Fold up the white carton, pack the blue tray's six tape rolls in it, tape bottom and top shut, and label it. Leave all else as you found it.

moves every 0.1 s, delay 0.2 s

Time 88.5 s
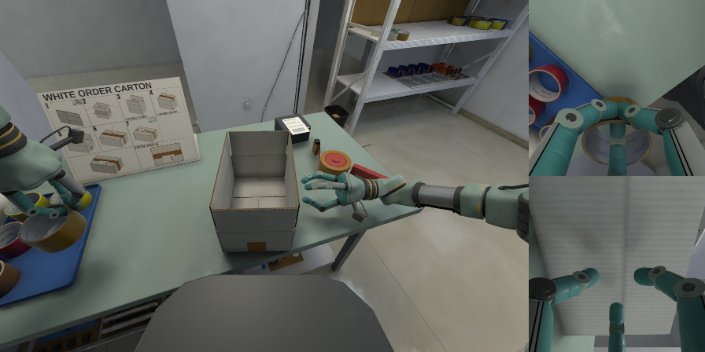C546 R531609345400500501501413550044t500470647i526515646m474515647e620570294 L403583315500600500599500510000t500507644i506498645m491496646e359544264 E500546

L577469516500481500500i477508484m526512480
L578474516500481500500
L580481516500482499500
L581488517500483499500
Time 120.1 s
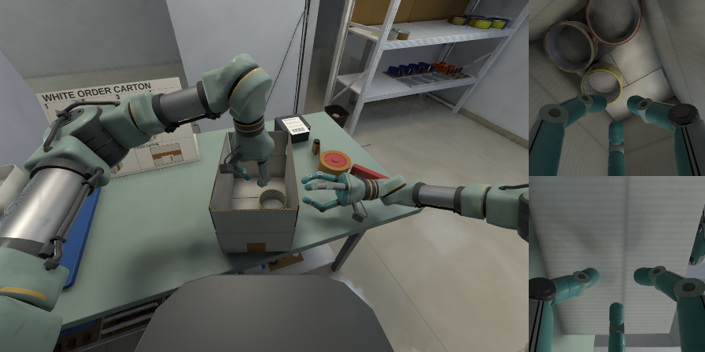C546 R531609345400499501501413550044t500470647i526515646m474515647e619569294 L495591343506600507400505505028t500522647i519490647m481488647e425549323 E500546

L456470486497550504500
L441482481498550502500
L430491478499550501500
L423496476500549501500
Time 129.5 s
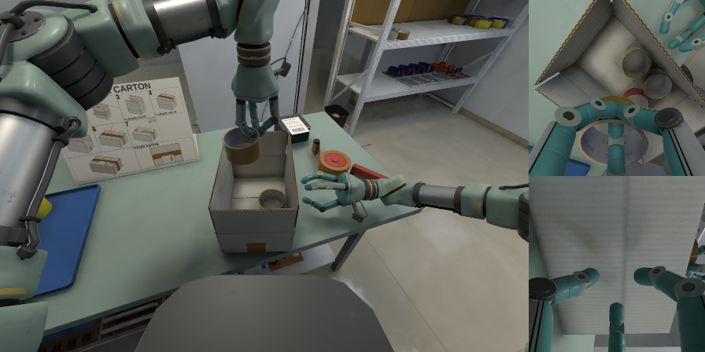C546 R531609345400500501501413550044t500470647i526515646m474515647e619569294 L496568354500600500596500473000t500507644i507499643m492494645e435520319 E500546

L498499498
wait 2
L500518498499496503500e507515506
L501538498498492506500
L501557498498492506500
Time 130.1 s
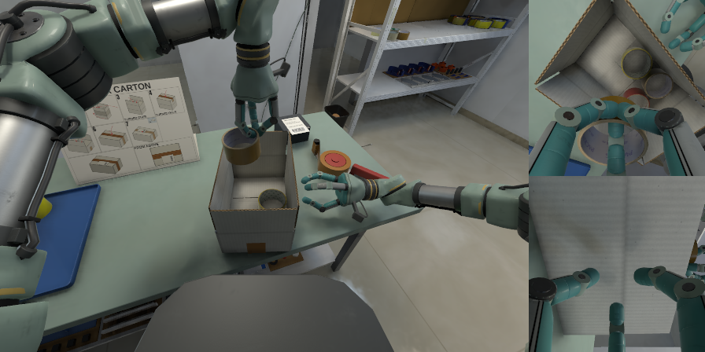C546 R531609345400500501501413550044t500470647i526515646m474515647e619569294 L496568354500600500596500473000t500507644i507499643m492494645e435520319 E500546

L500565499t499486491m528514477
L495565498500498502500t499486491
L491562498t499486492
L488558497t499486491
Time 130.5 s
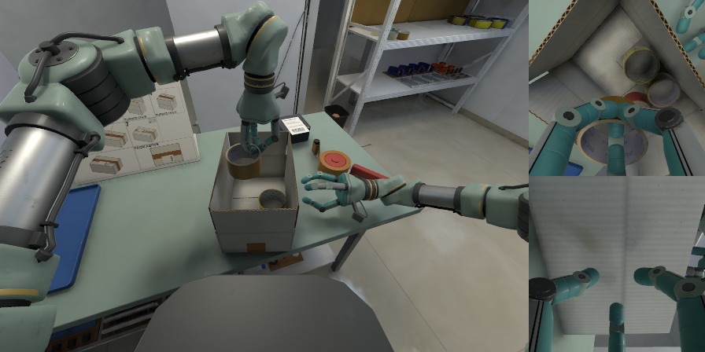C546 R531610345400499501501413550044t500470647i526515646m474515647e619569294 L496582354494600498598505480000t500507644i507499643m492494645e436529322 E500546

L488557497t499486491e490544503
L491554498t499486491
L495551498t499486492
L498544497t499486492i478510484
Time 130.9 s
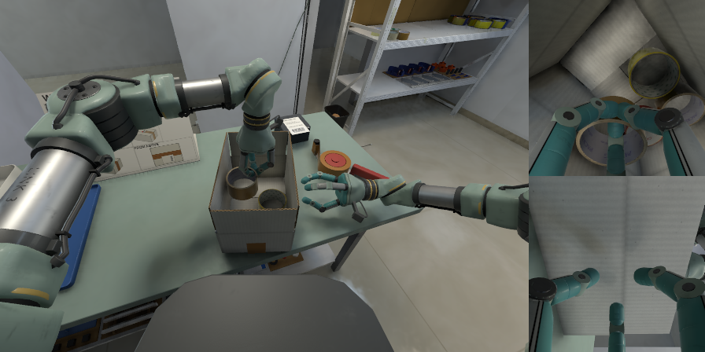C546 R531609345400500501501413550044t500470647i526515646m474515647e620569294 L493605354494600498598506480000t500507644i507499643m492494645e432546324 E500546

L499537494t499486492
L499527492t499486491
L499519492t499489494i483507489m521511484
L499510494t500496498i494503497m508504496
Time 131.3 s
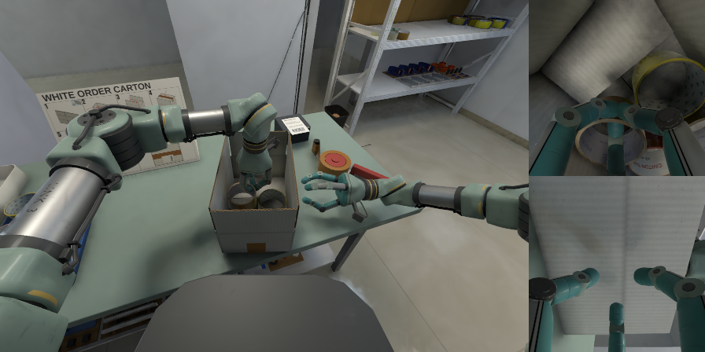C546 R531609345400500501501413550044t500470647i526515646m474515647e619569294 L492619353494600498598506480000t500507644i507499643m492494645e432555324 E500546

Lt500501500i501500500m499500500
Lt500502500i502499500m498499500
Lt500503500i503498500m498499500
Lt500503500i501499500m499499499
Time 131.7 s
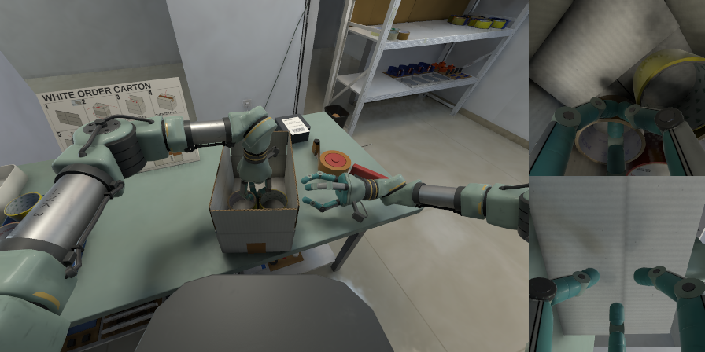C546 R531609345400500501501413550044t500470647i526515646m474515647e620569294 L492623351494600498598506480003t500508645i508499644m491493646e431557324 E500546

Lt500503500m499499499
hold
L500497499t500506501i503498500m497498500
L500485498t500512502i507494501m494497501
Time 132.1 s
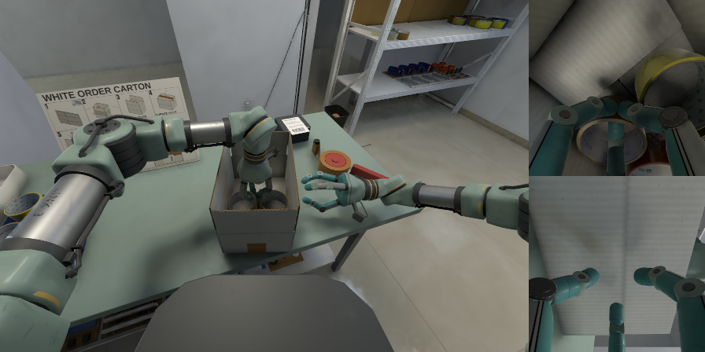C546 R531609345400500501501413550044t500470647i526515646m474515647e620569294 L492623351494600498598506480007t500510644i510497644m489492645e431557324 E500546

L500469498t500515502i507493502m493497501
L501450496t500513502i506494502m495498501
L501437495t500505501m497499501
L502429493t500498501i502498501
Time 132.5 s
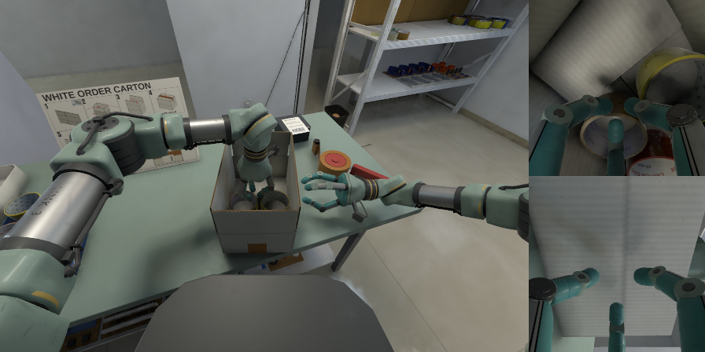C546 R531609345400500501501413550044t500470647i526515646m474515647e620569294 L492620351494600499598506480022t500520646i515493645m484490646e431555324 E500546

L501426493t500496500e502454496
L496424493500503498500e496454493
L487426493500505496500e486458490
L470436492501506495500t500499500
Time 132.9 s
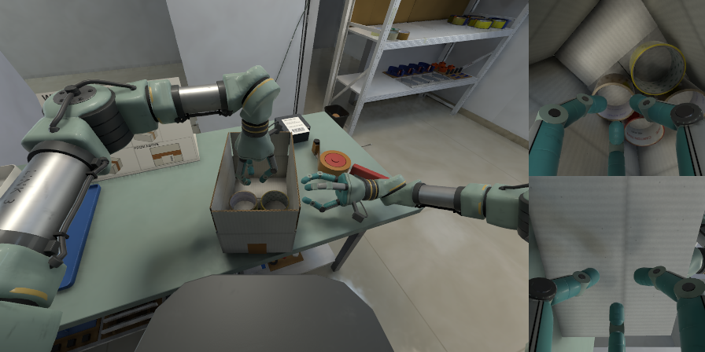C546 R531609345400499501501413550044t500470647i526515646m474515647e619569294 L493596350494600499598506480028t500523647i519489646m482489647e431537323 E500546

L453451490501505495500
L436470488
L424485488
L418495486
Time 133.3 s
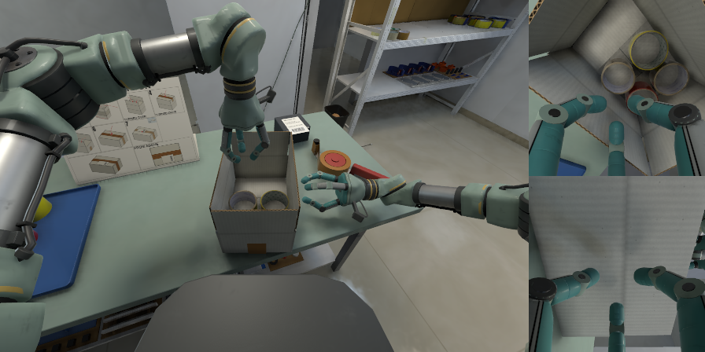C546 R531609345400499501501413550044t500470647i526515646m474515647e619569294 L484576348499600500597501474028t500522647i519489646m482489647e417526318 E500546

L415499486499499500500
L415501485e436506461
L415503485e440508458
L416506485500499500500e443512455
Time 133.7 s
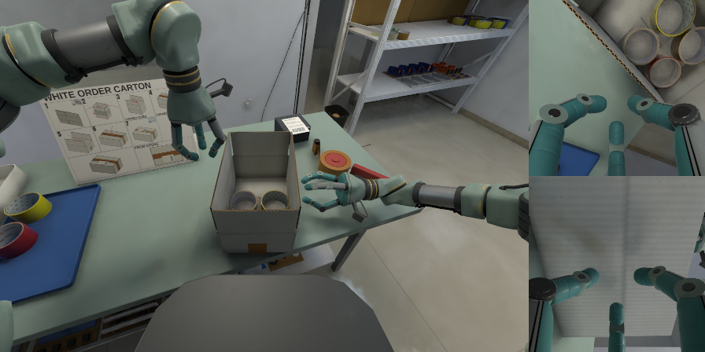C546 R531609345400500501501413550044t500470647i526515646m474515647e620569294 L462574345500600500597500474028t500522647i519489646m482489647e401526310 E500546

L416508486
L416509486500498500500
L416510486
L417511486
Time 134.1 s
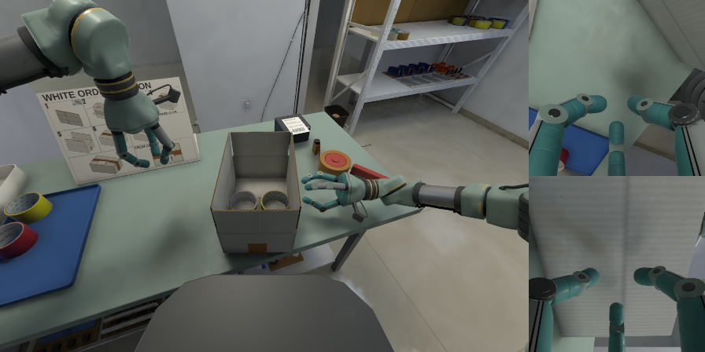C546 R531609345400500501501413550044t500470647i526515646m474515647e620569294 L435576341501600500597499475028t500522647i519489646m482489647e381529295 E500546

L417513486500499501500
L418515486500499501500
L419519486500498501500
L420522486
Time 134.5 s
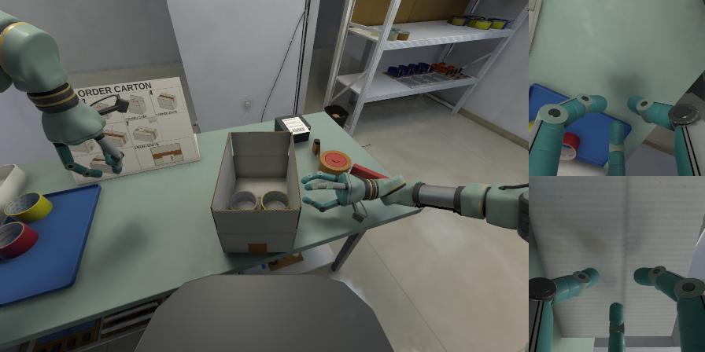C546 R531609345400500501501413550044t500470647i526515646m474515647e620569294 L404581336501600500597499477028t500522647i519489646m482489647e366534275 E500546

L420525486
L421527486500499501500
L421528487
L423530487500499501500
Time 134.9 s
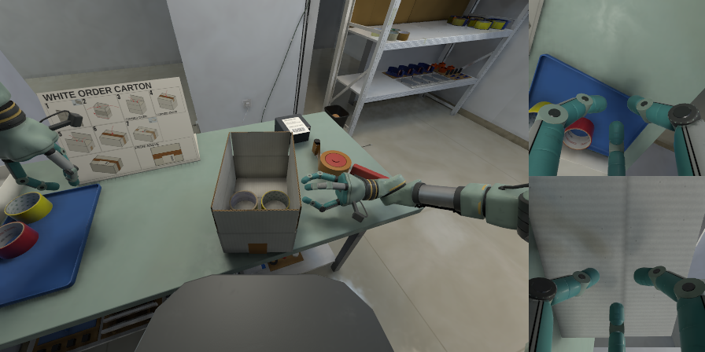C546 R531609345400500501501413550044t500470647i526515646m474515647e620569294 L382587333501600500598499478028t500522647i519489646m482489647e361538266 E500546

L424533487500499501500
L428539487
L435542488
L454533491501499501500
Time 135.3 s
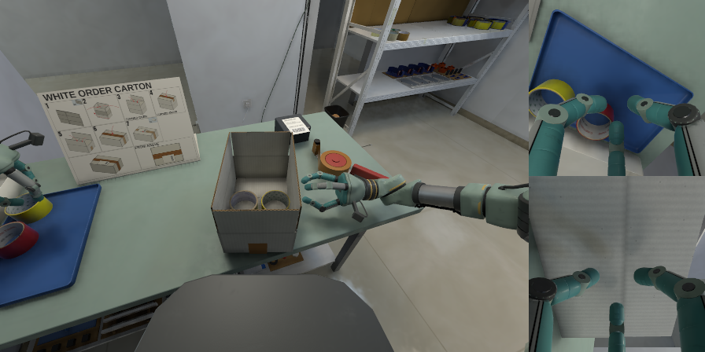C546 R531609345400500501501413550044t500470647i526515646m474515647e620569294 L353599329501600500598499479028t500522647i519489646m482489647e358544258 E500546

hold
hold
hold
hold
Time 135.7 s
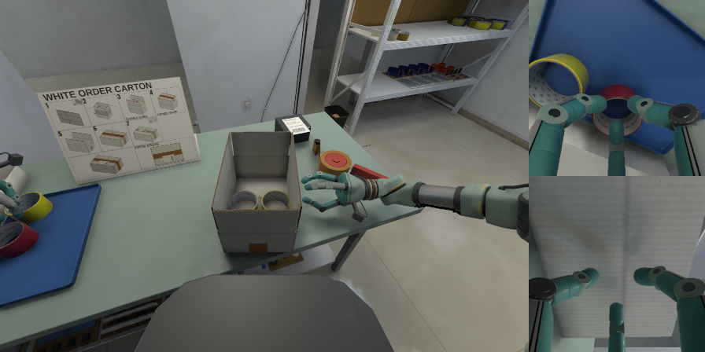C546 R531609345400500501501413550044t500470647i526515646m474515647e620569294 L339609327501600500598499480028t500522647i519489646m482489647e358547258 E500546

hold
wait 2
L502498499
hold
hold
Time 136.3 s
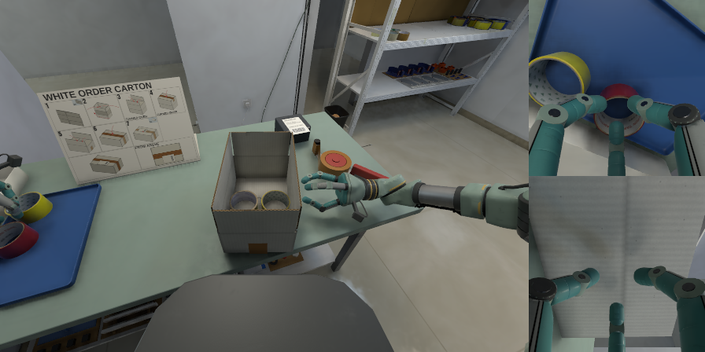C546 R531609345400500501501413550044t500470647i526515646m474515647e620569294 L339609327500600500598500480028t500522647i519489646m482489647e358547258 E500546

hold
L502509498
L502520497
L502528496t500495498i494503497m506504497
L502528497t500498500i499501500m501501500
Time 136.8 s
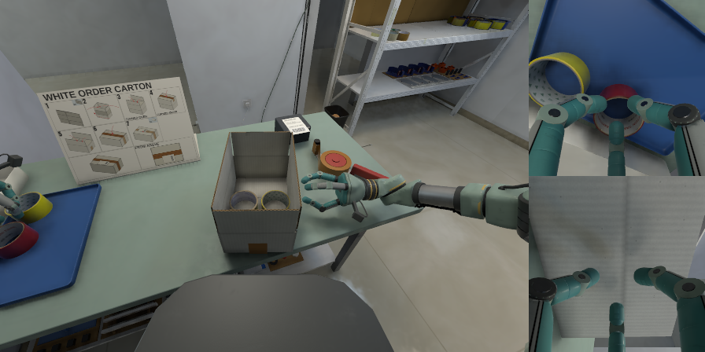C546 R531609345400500501501413550044t500470647i526515646m474515647e620569294 L339609327500600500598500480028t500522647i519489646m482489647e358547258 E500546

L502525498500500500500t500494498i493504497m508505497
L502520499t500499501i500500502m500500502
L501513499t500497501i499501501m502501501
Lt500498501i499500502m501501502
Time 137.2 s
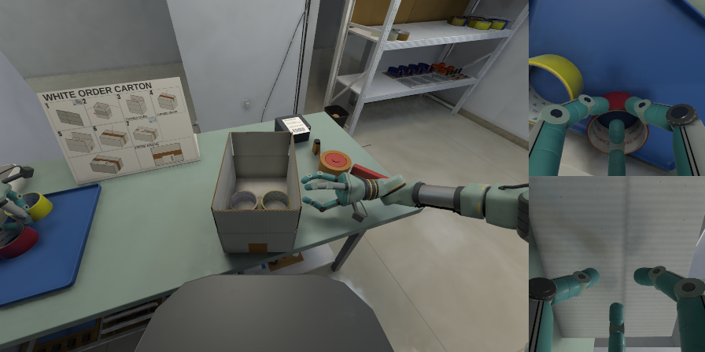C546 R531609345400500501501413550044t500470647i526515646m474515647e620569294 L339620326500600500598500480018t500517645i514492645m486492645e358550258 E500546

Lt500496500i497502500m504502500
Lt500495500i496502500m504503500
Li496502500m504502500
Lt500497500i496502500
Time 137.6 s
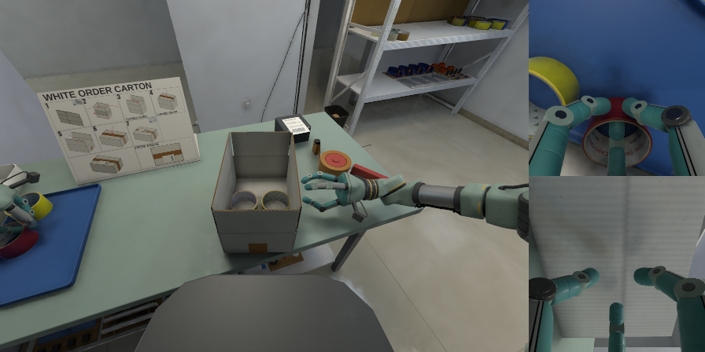C546 R531609345400500501501413550044t500470647i526515646m474515647e620569294 L339623326500600500598500480015t500515646i514492646m487493647e358550259 E500546

Lt500491495i489507493m512507492
Lt500483489i479512484m522513483
Lt500482488i478512483m524515480
L501496499t500485490i480508486m523514482
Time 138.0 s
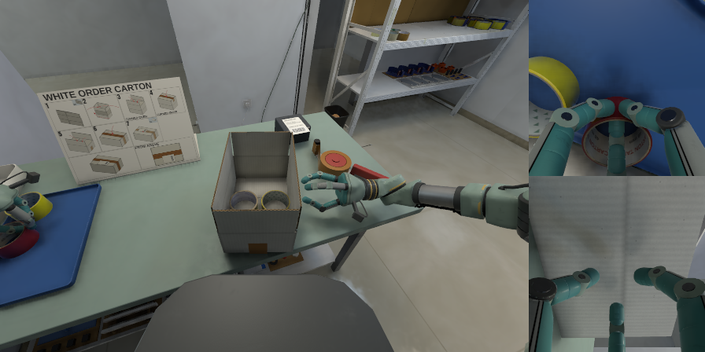C546 R531609345400500501501413550044t500470647i526515646m474515647e620569294 L339623326500600500598500480003t500509645i508497645m491495646e358550259 E500546

L501486499t500482488i477510482m527516477
L502473499t500480487i475510481m529517475
L509454501500502500500i474513478m530517474
L518441503500506500500
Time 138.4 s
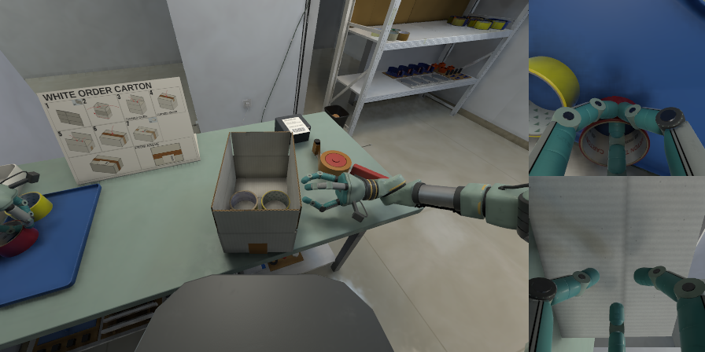C546 R531609345400500501501413550044t500470647i526515646m474515647e620569294 L339621326500600500598500480000t500507644i507498643m492495645e358550258 E500546

L533437506500513500500m530518474
L546441508500519500500m529518474
L557448510499524500500e505479512
L563452512499526500500t500481488i475511480m529518475e507478518
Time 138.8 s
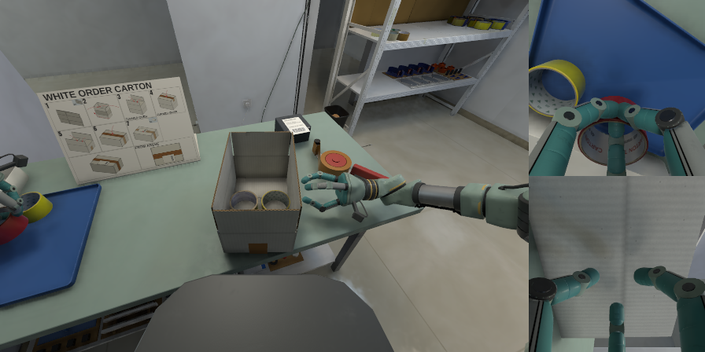C546 R531609345400500501501413550044t500470647i526515646m474515647e620569294 L344606327500600500597500475000t500507644i507499643m492495645e358547257 E500546

L566455513499526500500
L568457512500526500500
L569460512500526500500
L571464513500525500500t500482489m528517476
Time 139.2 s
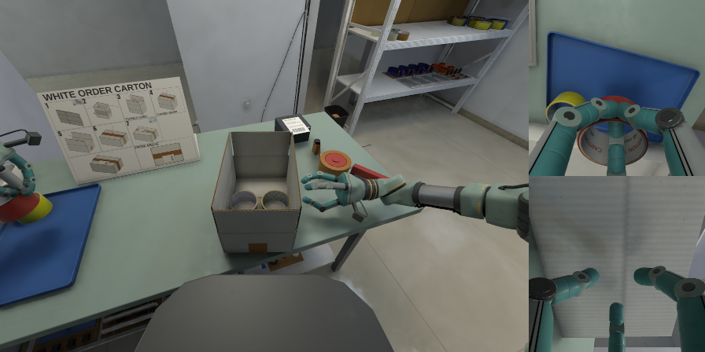C546 R531609345400500501501413550044t500470647i526515646m474515647e620569294 L362590331500600500586500449000t500507644i507499643m492495645e359540261 E500546

L572468514500524500500
L574470514500524499500t500483489i476510481m527517476
L575472514500524499500
L575473514500524499500i477510482m527516477
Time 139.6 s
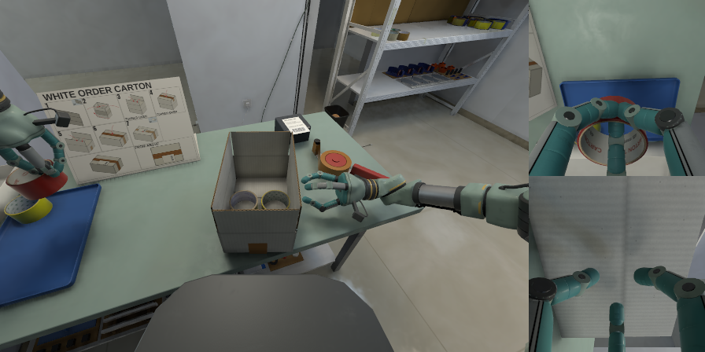C546 R531609345400500501501413550044t500470647i526515646m474515647e620569294 L387578336499600500566500425000t500507644i507499643m492495645e365531272 E500546

L575477514500523500500
L575480514500523500500t500484490
L576486514500522500500m526516478
L577490514500522499500
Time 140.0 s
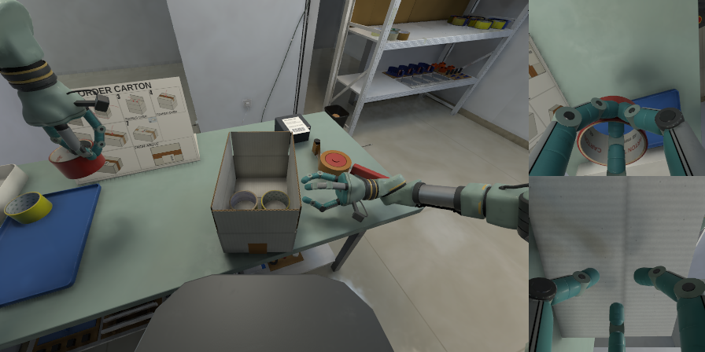C546 R531609345400500501501413550044t500470647i526515646m474515647e620569294 L411570341500600500545500410000t500507644i507499643m492495645e374524285 E500546

L578494514500521499500
L578496514500521499500
L578498514500521499500
L578499515500520500500
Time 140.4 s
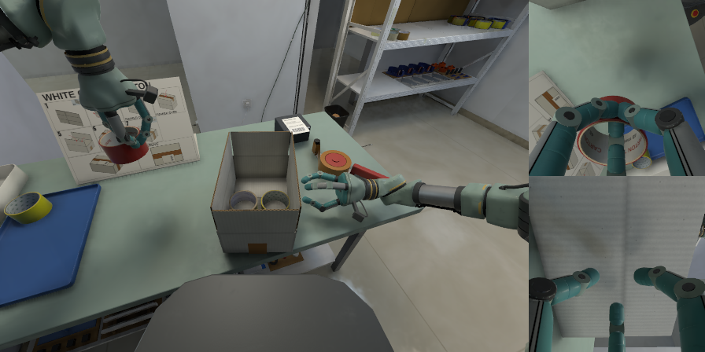C546 R531609345400500501501413550044t500470647i526515646m474515647e620569294 L436567345500600500522500402000t500507644i507499643m492495645e388520298 E500546

L578500515500519500500
L578500515501518500500e565499535
L578500514501518499500e567501531
L578501514501517499500e571502527
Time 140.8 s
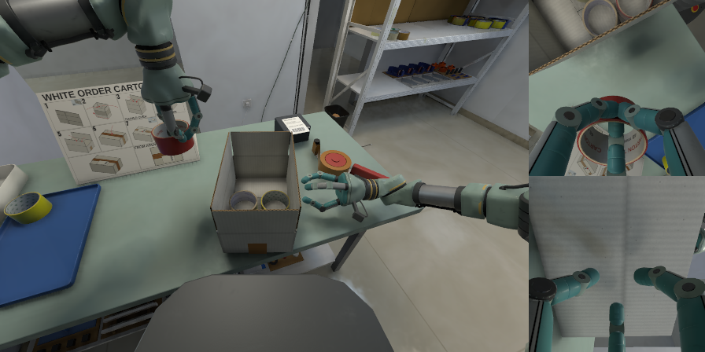C546 R531609345400500501501413550044t500470647i526515646m474515647e620569294 L458567350499600499502499400000t500507644i507499643m492495645e403518308 E500546

L577501514501517499500e574501522
L573501513501516499500e575497516
L553500509
L529499505501506500500
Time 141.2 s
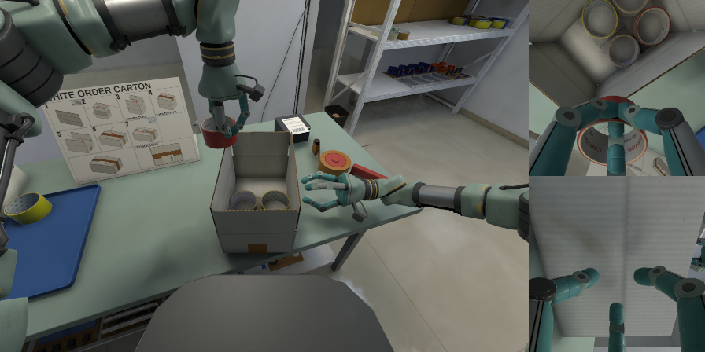C546 R531609345400500501501413550044t500470647i526515646m474515647e620569294 L483567355500600499483499402000t500507644i507499643m492495645e424517317 E500546

hold
hold
hold
hold
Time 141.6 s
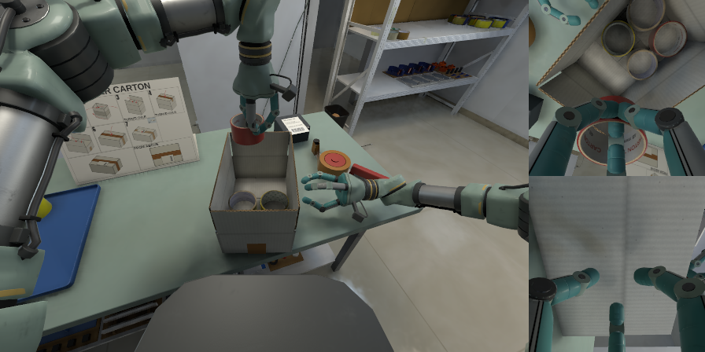C546 R530609345400499501501413550044t500470647i526515646m474515647e619569294 L496568358500600500473500404000t500507644i507499643m492495645e438516318 E500546

hold
hold
L498499497
hold
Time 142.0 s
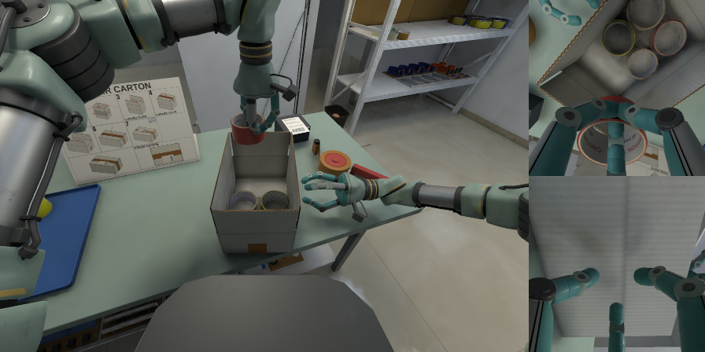C546 R531609345400500501501413550044t500470647i526515646m474515647e619569294 L497568358500600500473500404000t500507644i507499643m492495645e438516318 E500546

hold
hold
hold
L500519497502495500500
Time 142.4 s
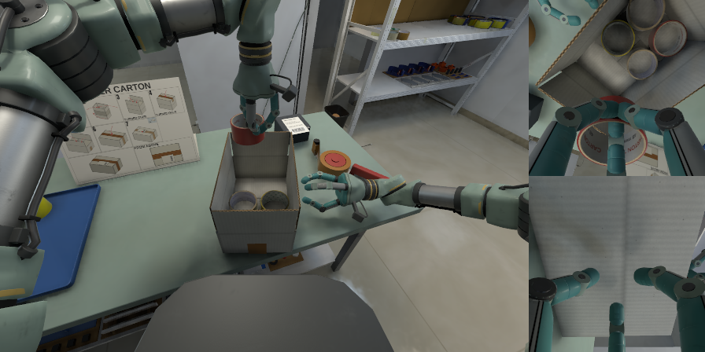C546 R531609345400500501501413550044t500470647i526515646m474515647e620569294 L496568357500600500473500404000t500507644i507499643m492495645e438516318 E500546

L500539496504491501500
L500558496504491501500t499485491i477510483m527516477
L499564498
L500565501
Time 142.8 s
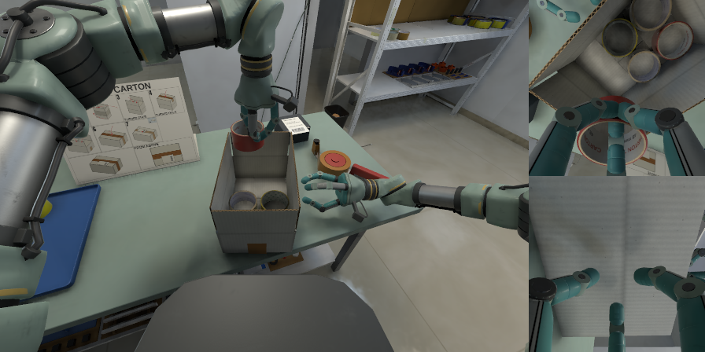C546 R531609345400500501501413550044t500470647i526515646m474515647e619569294 L497578357499600503480503402000t500507644i507499643m492495645e435522320 E500546

L500563502501499500500
L500560503
L499558503i478509484m526516478e501543506
L499555502
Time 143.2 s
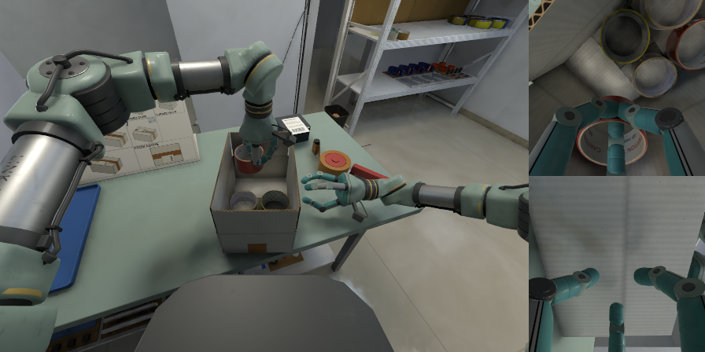C546 R531609345400500501501413550044t500470647i526515646m474515647e619569294 L497598358498600504482504402000t500508644i507499643m492495645e435535323 E500546

L498551501
L495542500
L492532500
L488522500
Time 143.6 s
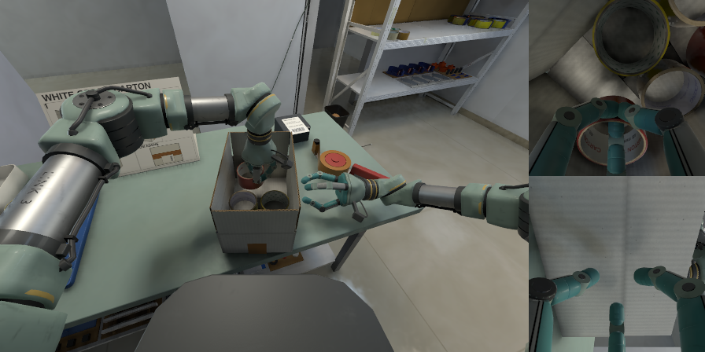C546 R531609345400500501501413550044t500470647i526515646m474515647e620569294 L497616359498600504482504402000t500508644i507499643m492495645e435547324 E500546

L488514500
L490507500
Lt499486491
hold
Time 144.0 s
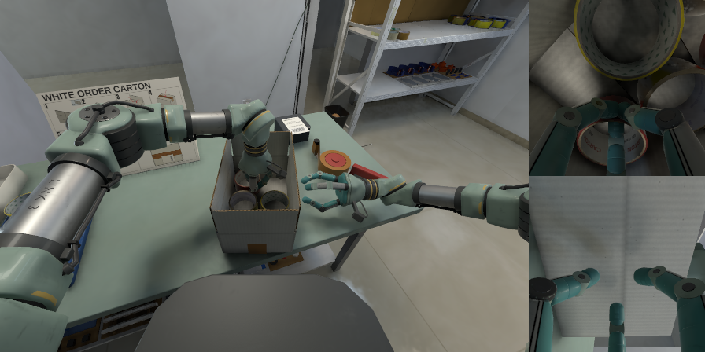C546 R531609345400500501501413550044t500470647i526515646m474515647e620569294 L493622359498600504482504402000t500508644i507499643m492495645e432551324 E500546

hold
hold
hold
Lt499485491i477509483m527516477
L498498499
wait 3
L499499499t499489494i483507488m521513484
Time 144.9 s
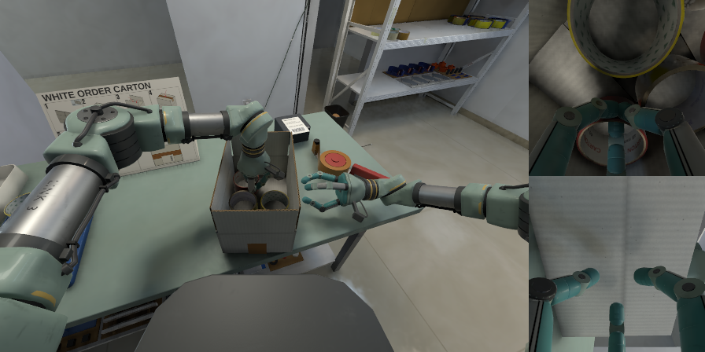C546 R531609345400500501501413550044t500470647i526515646m474515647e620569294 L493622359498600504482504402000t500508644i507499643m492495645e432551324 E500546

Lt500496498i494503496m508505495
Lt500501500i501500500m499500500
Lt500502500i502499500m498499500
Lt500503500i502498500m498499500
hold
Li501499500m499499500
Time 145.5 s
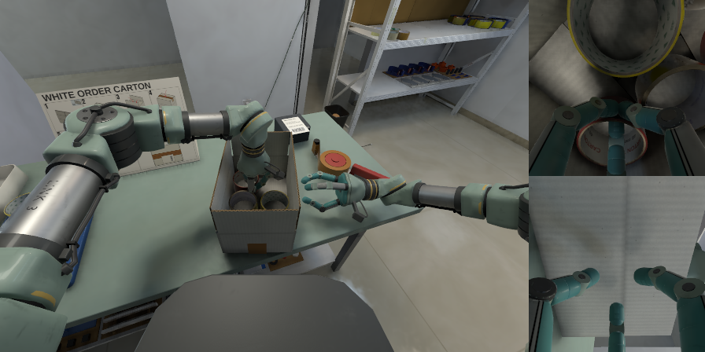C546 R531609345400500501501413550044t500470647i526515646m474515647e620569294 L493622359498600504482504402005t500510645i509499644m490494646e432551324 E500546

hold
L499496499t500503500i503498500m497498500
L499484498t500508501i507494502m493497500
L499469497t500508501i507493502
L500451494t500506501i506494502m495498501
L501438490t500503501
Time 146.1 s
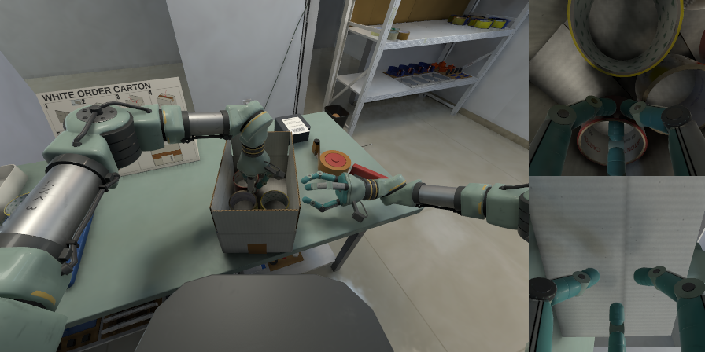C546 R531609345400500501501413550044t500470647i526515646m474515647e620569294 L493621359498600504482504402014t500515645i513496644m487492646e432550324 E500546

L502430486t500502501i502498501m498499501e500459496
L502427485499499500500
L496426486498493499500
L488427489497485498500
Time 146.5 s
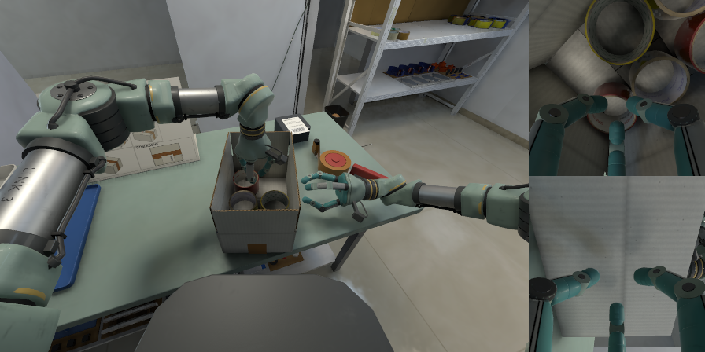C546 R531609345400499501501413550044t500470647i526515646m474515647e620569294 L493601356499600505482504402027t500521647i518490646m482489647e430535323 E500546

L476437491496472498500
L466451493496462498500
L458470494497453499500
L453485494499448499500e462502489
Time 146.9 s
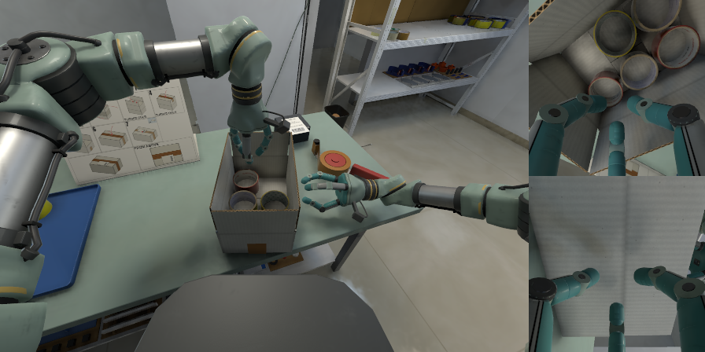C546 R531609345400499501501413550044t500470647i526515646m474515647e619569294 L489580353500600502501502400027t500522647i519490646m481489647e425523319 E500546

L450495493499445500500e459509489
L448499493500444500500e458512488
L448499493500444500500e460510486
L449499492500444500500e462510485
